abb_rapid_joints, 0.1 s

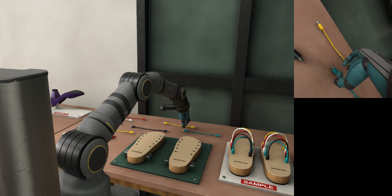R joints 11 54 0 58 -4 30 -10, 688 -119 26, -1 -17 -98, 100 -1 0, 10, tips 15 24 90, 14 56 92, 5 37 62. Torso joints 430. Base. Camera -379 -352 454, 90 36 -26, 38 -93 -1
MoveAbsJ [10.7,54.0,0.3,57.8,-4.5,30.4,-10.1], vmax, fine, tool0;
g_MoveTo 10.0;
Set_thumb [14.7,23.6,90.4];
Set_index [14.5,55.7,91.7];
Set_middle [5.1,36.6,62.1];
Set_torso [429.5];
Set_base [0.0,0.0,0.0];

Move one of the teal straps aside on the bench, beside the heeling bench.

MoveAbsJ [11.1,55.8,0.4,58.6,-4.5,27.7,-10.4], vmax, fine, tool0;
g_MoveTo 7.3;
Set_thumb [14.7,26.6,90.4];
Set_index [14.5,52.7,91.7];
Set_middle [5.3,36.6,62.6];
Set_base [0.1,-0.1,0.0];
